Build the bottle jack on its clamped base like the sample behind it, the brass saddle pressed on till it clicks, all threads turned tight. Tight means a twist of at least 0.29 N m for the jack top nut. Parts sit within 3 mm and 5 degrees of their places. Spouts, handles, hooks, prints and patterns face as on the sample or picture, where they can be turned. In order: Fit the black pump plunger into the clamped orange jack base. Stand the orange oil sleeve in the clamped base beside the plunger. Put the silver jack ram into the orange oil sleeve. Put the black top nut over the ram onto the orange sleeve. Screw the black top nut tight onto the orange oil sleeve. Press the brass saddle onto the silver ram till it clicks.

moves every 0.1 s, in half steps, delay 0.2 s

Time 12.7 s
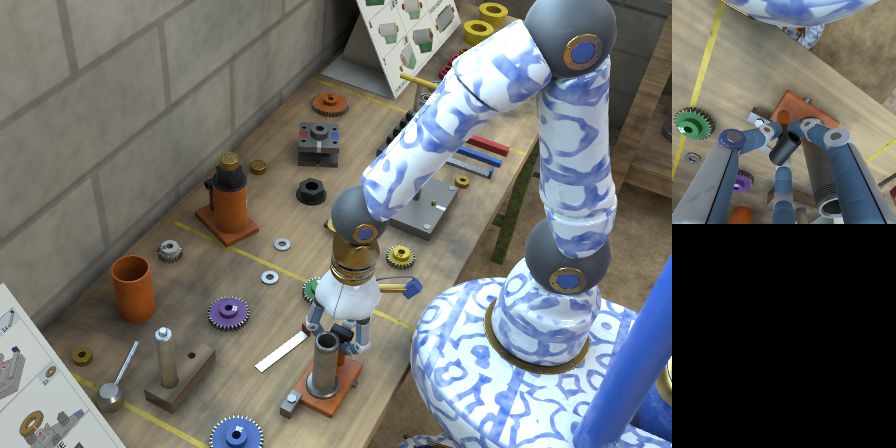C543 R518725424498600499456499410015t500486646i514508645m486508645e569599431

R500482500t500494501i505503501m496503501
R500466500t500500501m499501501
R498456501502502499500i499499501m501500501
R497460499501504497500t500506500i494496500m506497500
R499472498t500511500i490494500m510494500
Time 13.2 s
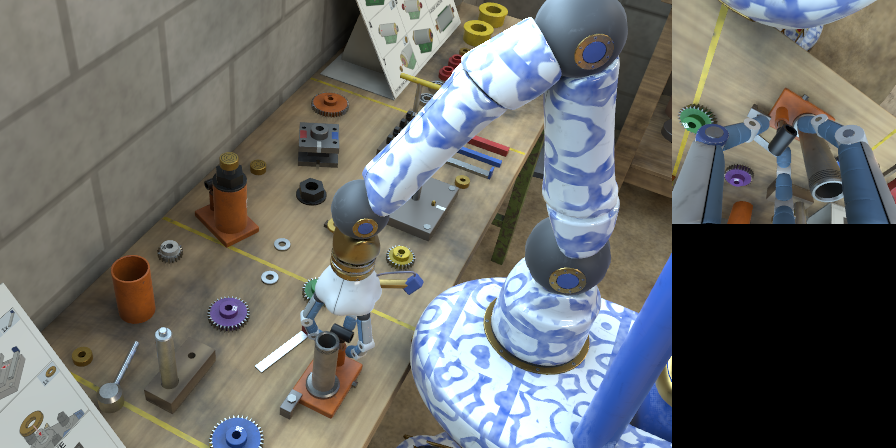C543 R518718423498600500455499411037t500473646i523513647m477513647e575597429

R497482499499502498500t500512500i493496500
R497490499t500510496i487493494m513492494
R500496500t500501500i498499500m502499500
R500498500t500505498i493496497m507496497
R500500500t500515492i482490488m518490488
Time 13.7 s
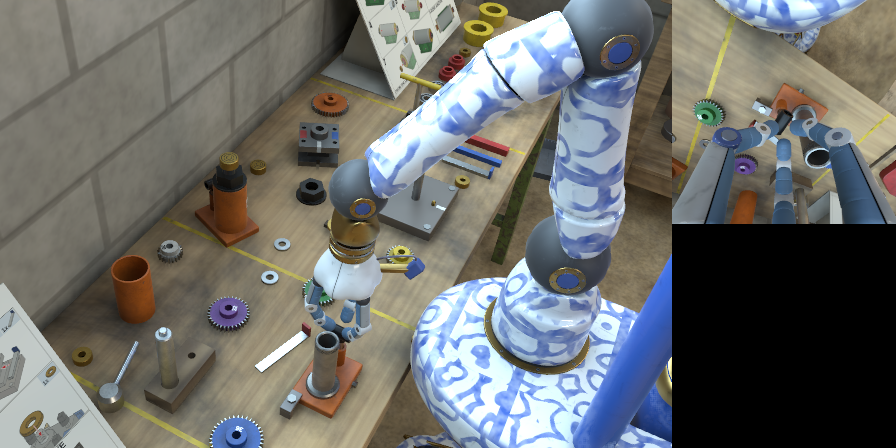C543 R518714423500600500453500412008t500487645i510506644m490505644e578597429

R500502500t500499501i502501501m499501501
R500504500t500504498i493496496m507496496
R500506500t500495504i506504504m494504504
R500510500
R501516502500502500500t500496502
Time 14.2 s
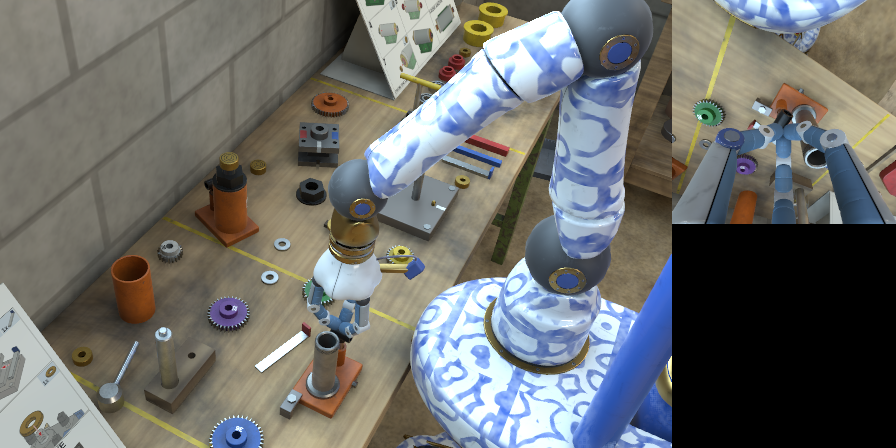C543 R518714423500600500453500411001t500490644i507503644m493503644e577597429

R501520502
R500522500
R500524500
R500522500t500499501m498499500
R503514501i501498500
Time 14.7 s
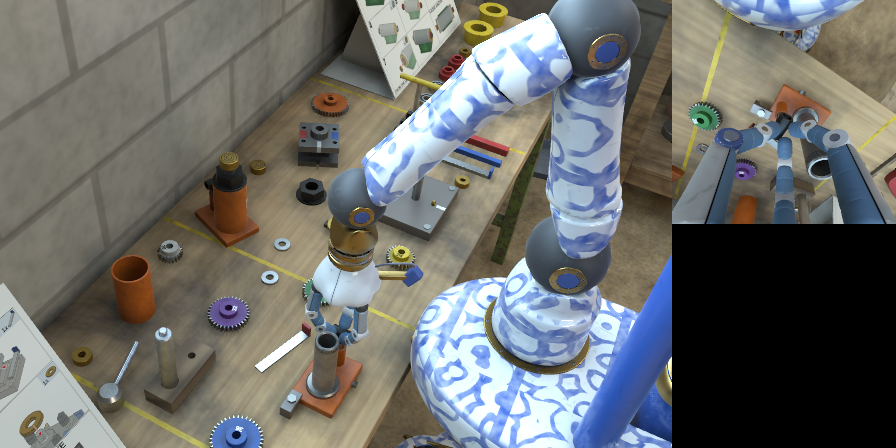C543 R517719423500600500453500412012t500487646i512508647m489508647e573598430

Rt500498502
R500510500i501496500m499496500
Ri501495499m499496499
R500508500t500496501i505496500m496497499
R500498500t500490501i511499499m490500499
R500482500t500483500i518503499m484504499
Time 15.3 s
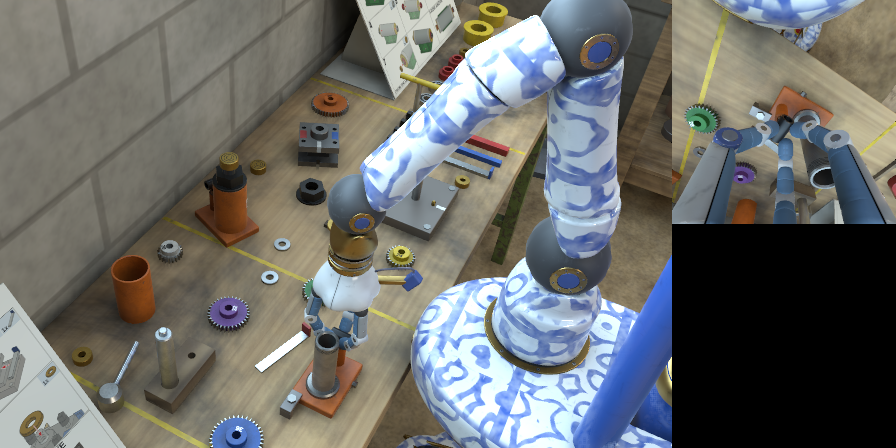C543 R518720423500600500453500412015t500484647i512510647m487509646e573598430

R495452503t500480499i522508499m480509499
R486430504t500484499i517511500m484511500
R463432510t500487500i512511501m487510501
R438446519m493506501
R418468527t500496500
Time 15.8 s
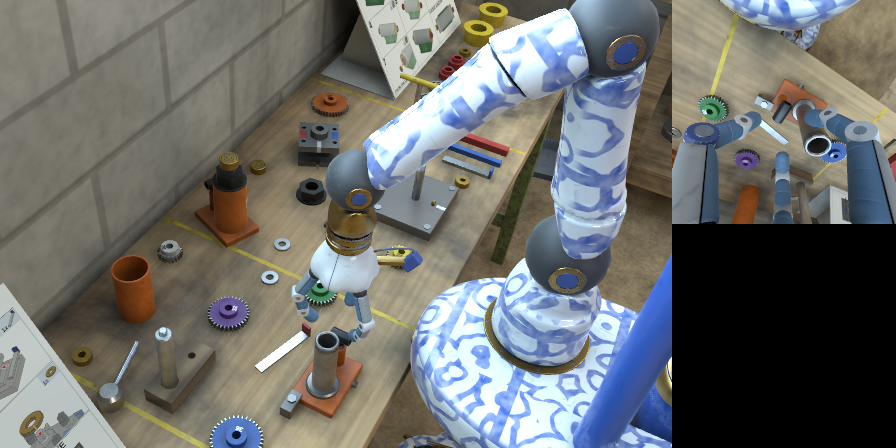C543 R514707424499600500453500412066t500459647i536519646m464519646e579596429

R407484532i501501500
R400494532
R400496532
R400494532
R400494532
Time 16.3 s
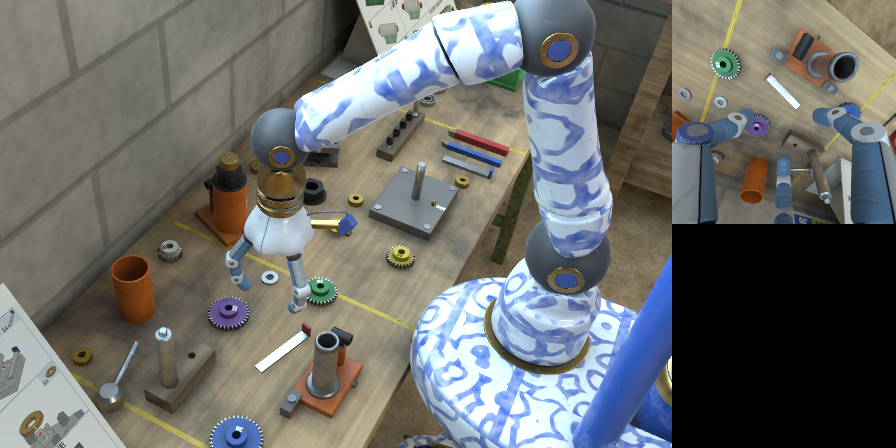C543 R489702433501600500453500412074t500455647i539522647m461522646e560602435

R400496532
R400496532
R400494532
R402494532
R402496532
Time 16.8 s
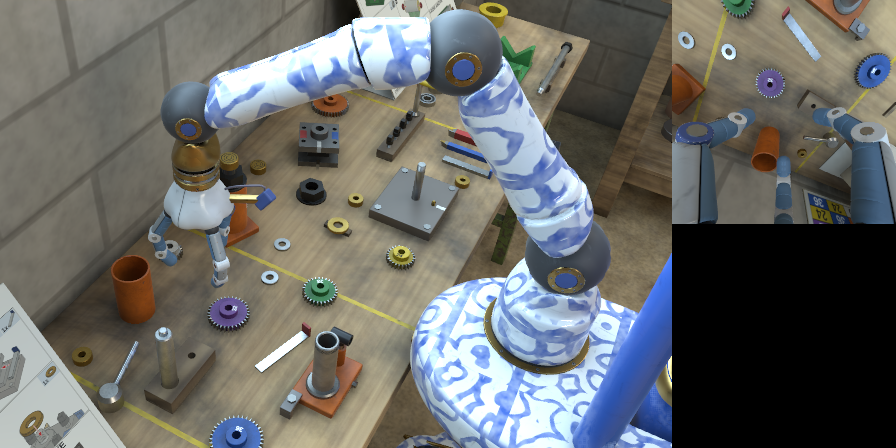C543 R461700442501600500453500412074t500455647i539522647m461522647e539615440

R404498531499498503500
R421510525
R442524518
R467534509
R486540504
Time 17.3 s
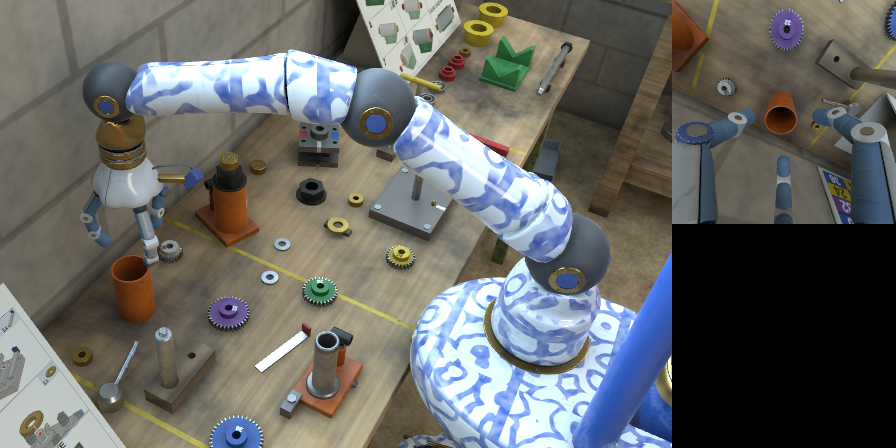C543 R438703449501600499453500412074t500455647i539522647m461522647e520639442

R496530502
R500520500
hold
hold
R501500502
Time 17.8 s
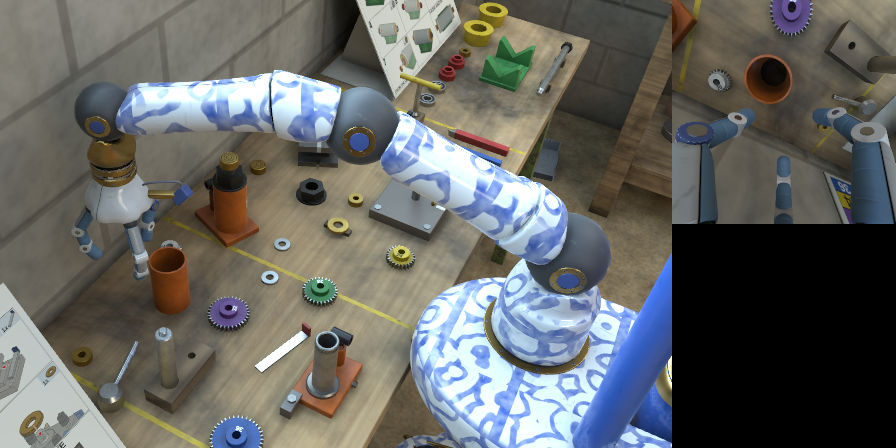C543 R437709449500600500453500412074t500455647i539522647m461522646e518641443

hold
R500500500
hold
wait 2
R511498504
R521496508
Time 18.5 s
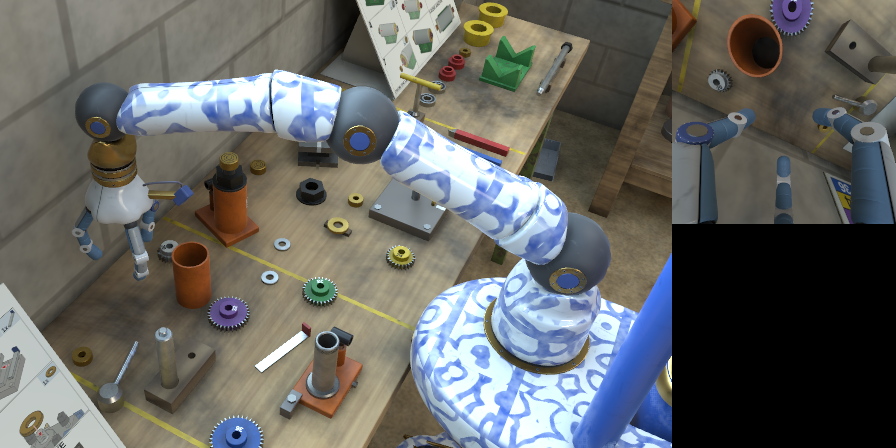C543 R437709449500600500453500412074t500455647i539522647m461522647e518641443

R540492515
R553490520
R556492521
R550500519502500499500
R545504517
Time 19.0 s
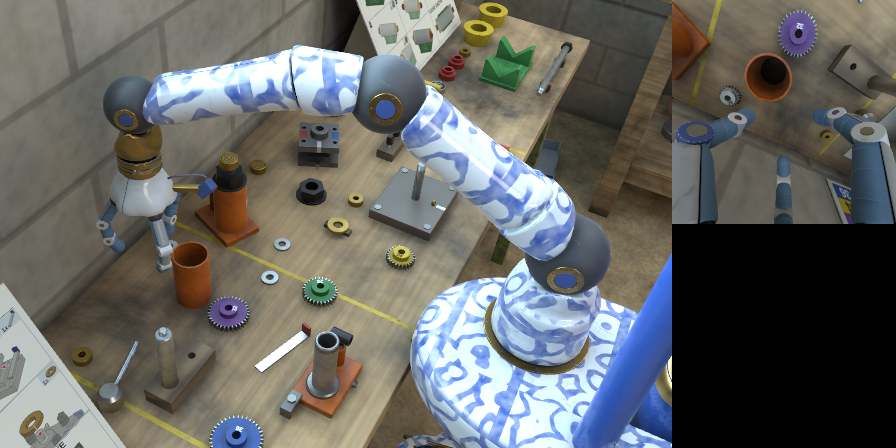C543 R450708454500600500453500412074t500455647i539522647m461522647e528628446

R542504516e528468498
R534504513
R527504510
hold
hold
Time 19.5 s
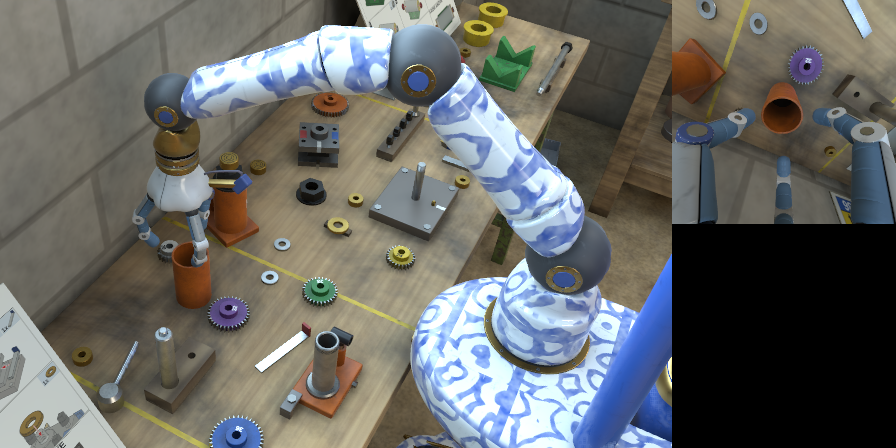C543 R459709458500600500453500412074t500455647i539522647m461522646e535620446

R500500500
hold
hold
hold
R500512500
R501526502
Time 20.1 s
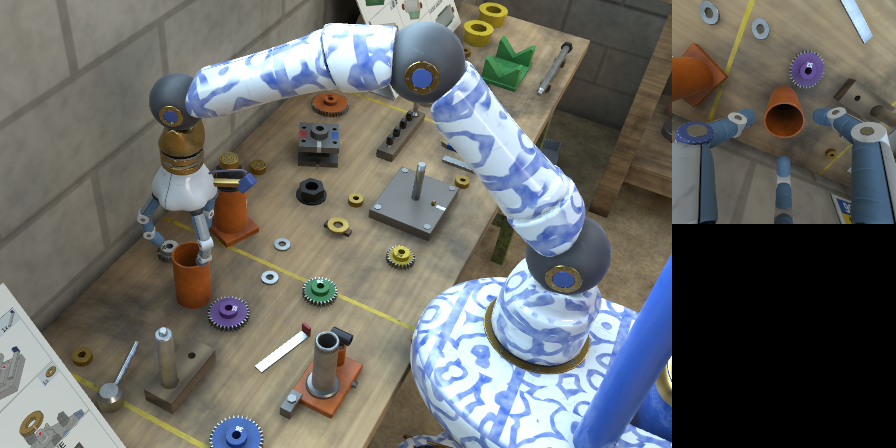C543 R459709458500600500453500412074t500455647i539522647m461522646e535620447

R501538502
R500544500t500503500i497499500m503499500
R500536500t500508500i493496500m507496500
R502524499t500512500i489494500m511494500
Rt500505499i493496499m506497499
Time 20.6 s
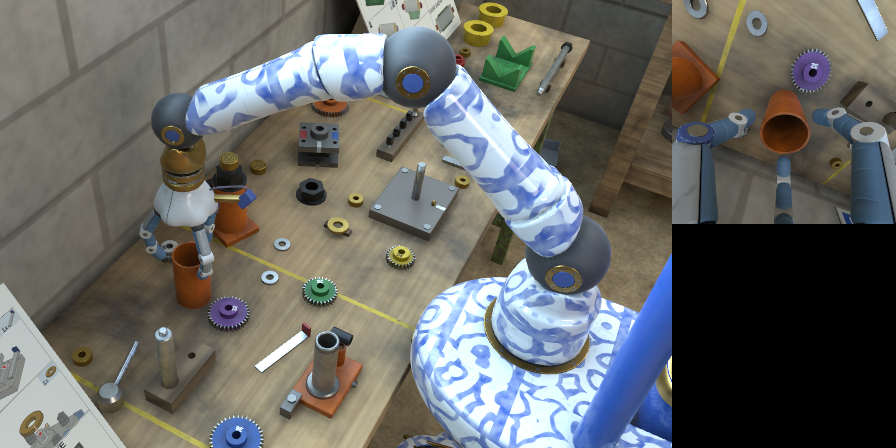C543 R459719458500600500453500412064t500460647i535520647m465520647e533623447

R500502500t500519494i477487491m523487491
Rt500530487i464479479m536479479
Rt500533485i461477475m539478476
Ri461478476
Rt500530486i462478477m537479478
Rt500529487i464479479m535480479
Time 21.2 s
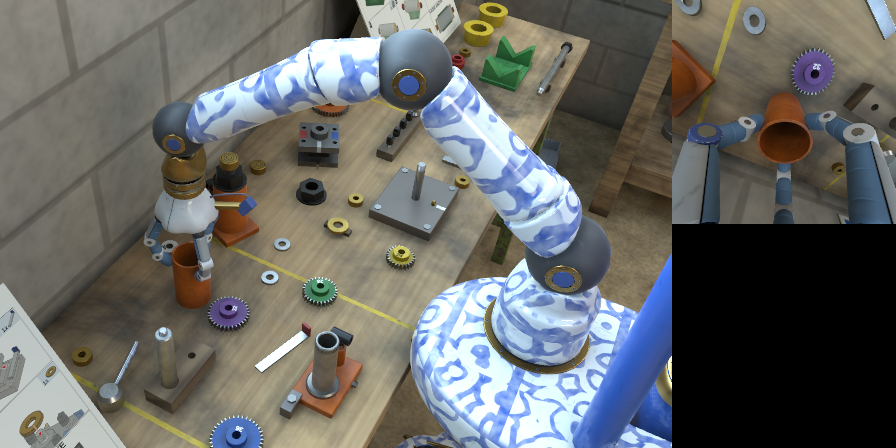C543 R459720458500600500453500412051t500467645i530517646m471517645e532623448

Rt500528488i464479480m535480480
R501496502i465479480
Rt500527488m534480481
hold
R502496499
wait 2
R500484500
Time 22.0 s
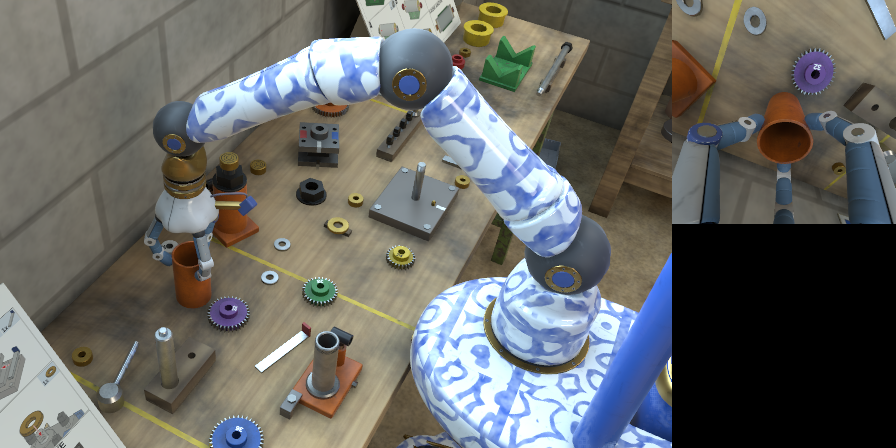C543 R459720458500600500453500412051t500467645i530517646m471516645e532623448

R500466500
R502440499
R506418495
R520406482
R537410470
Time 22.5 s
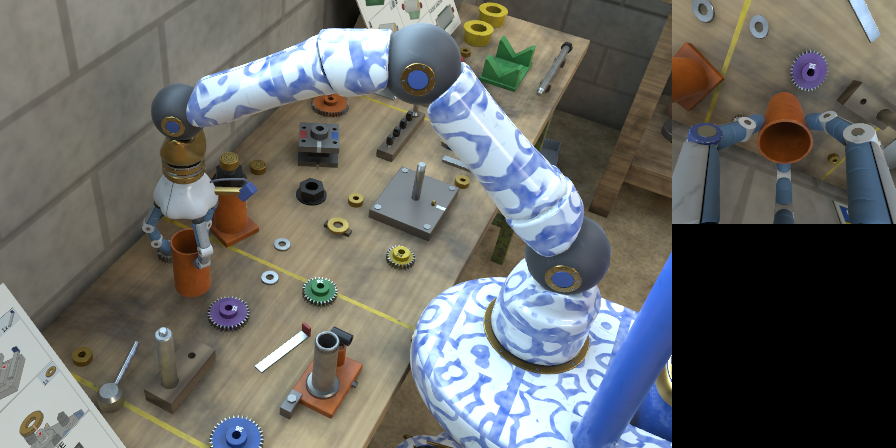C543 R460708458500600500453500412051t500467645i530517646m471516645e536619446

R556426454
R570446441
R577458434497500499500
R581464432
R582466434
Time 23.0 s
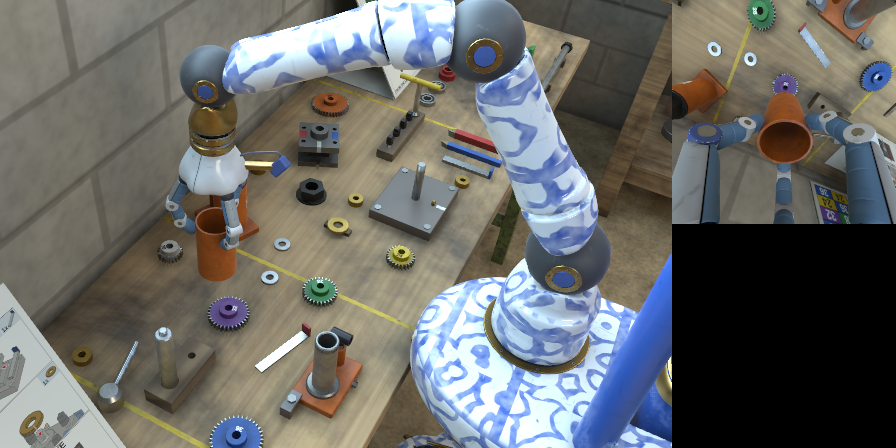C543 R477689443499600500453499412051t500467645i530517646m471516645e554605439

R581468432
R581468432
R581468432
R579468433
R575470437
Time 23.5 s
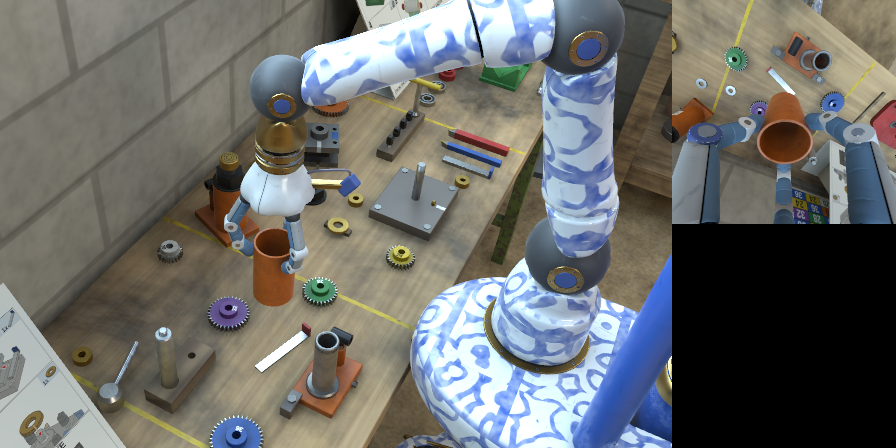C543 R497682426499600499453499412051t500467645i530517646m471516645e576597430

R564484447
R548502460
R528524479
R512536492
R503530497499500498500
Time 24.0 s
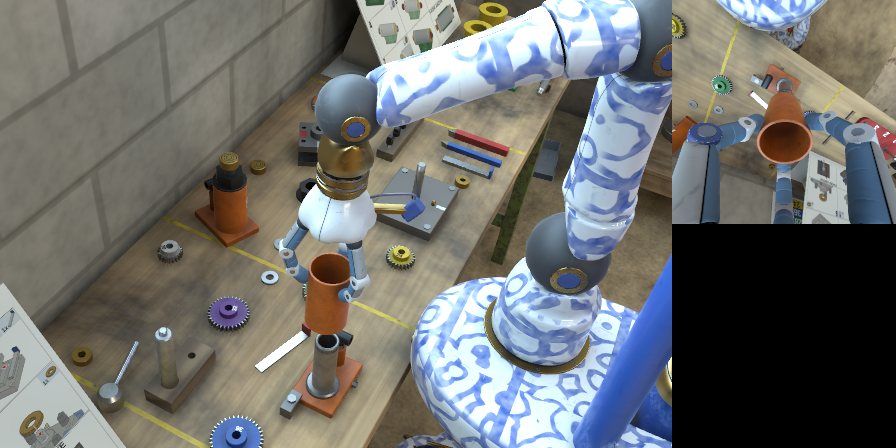C543 R512681414499600499453499412051t500467645i530517646m471516645e590595425

R499518498
R500508500
hold
hold
hold
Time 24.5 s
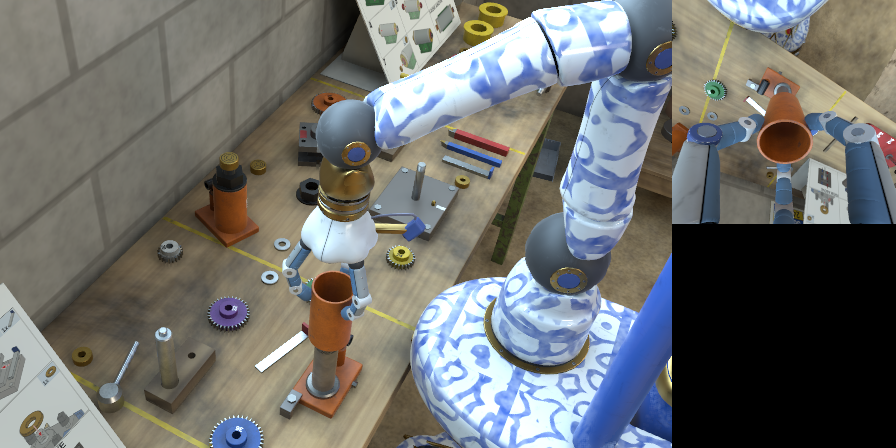C543 R512686413500600499453499412051t500467645i530517646m471516645e588595426

hold
R499506503m534481481
R498518505
R498536505
R499552503
R500568500
R500580500
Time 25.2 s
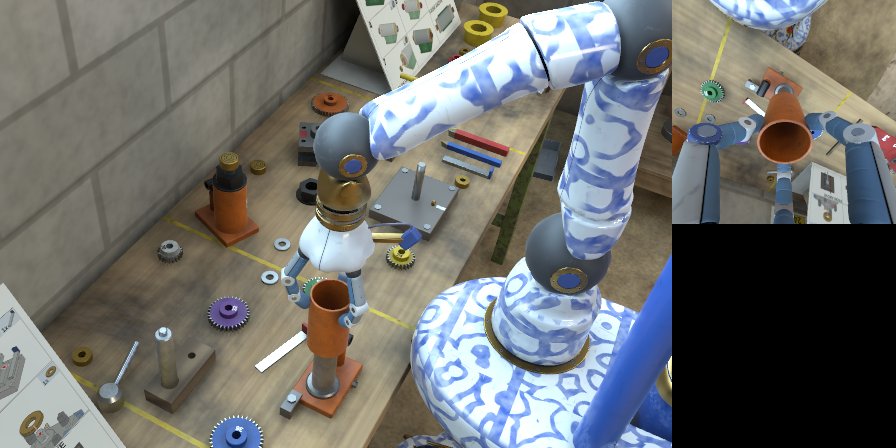C543 R512694414500600499453499412051t500467645i530517646m471517645e584596427

R501576502
R503566501
R502546499
R500530500
R501518502
